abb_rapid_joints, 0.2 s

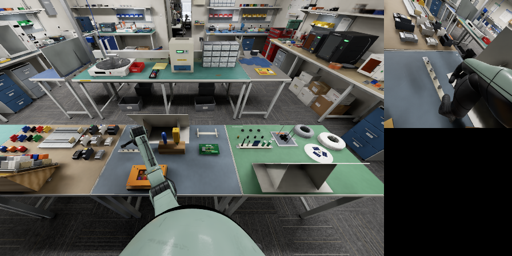R joints -30 32 79 5 -76 -5, 660 378 72, -4 0 -100, 81 59 -3, 21, tips 22 28 129, 22 85 130, 8 53 90, -14 49 79. Torso joints 628. Base. Head 0 45. Camera 112 0 811, 71 0 -71, 0 -100 0
MoveAbsJ [-30.0,31.9,79.1,4.8,-76.1,-5.3], vmax, fine, tool0;
g_MoveTo 21.4;
Set_thumb [21.9,28.1,129.0];
Set_index [22.5,84.7,130.2];
Set_middle [7.8,52.6,89.5];
Set_ring [-13.5,48.6,79.3];
Set_torso [628.3];
Set_base [0.0,0.0,0.0];
Set_head [0.1,45.0];

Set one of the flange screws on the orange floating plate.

MoveAbsJ [-29.2,34.9,69.5,9.1,-68.8,-14.0], vmax, fine, tool0;
g_MoveTo 21.6;
Set_middle [7.8,52.6,89.6];
Set_ring [-13.5,48.6,79.4];
Set_base [-0.2,0.0,0.0];
Set_head [0.1,45.1];
